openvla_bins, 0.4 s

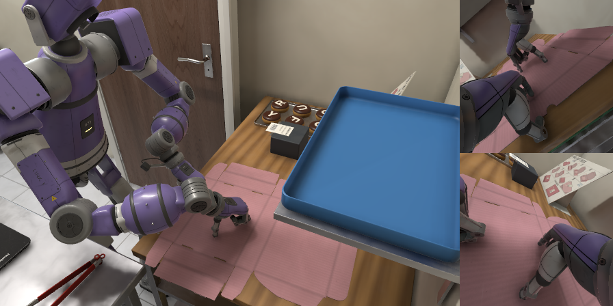R 9 213 1033, 5 78 62, 86 -35 36, 69, tips 15 -12 122, 15 101 125, 6 44 74, -10 40 66. L -113 159 1130, 13 82 56, -82 -23 52, 31, tips 17 -15 107, 16 -78 107, 6 -44 75, -10 -40 66. Base. Camera 818, -4 -79 -62

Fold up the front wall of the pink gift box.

128 128 128 128 128 128 143 128 128 128 128 130 128 128 128 128 128 128 128 128 122 123 107 147 103 71 128 127 128 128 128 128 128 128 128 128 128 128 128 128 128
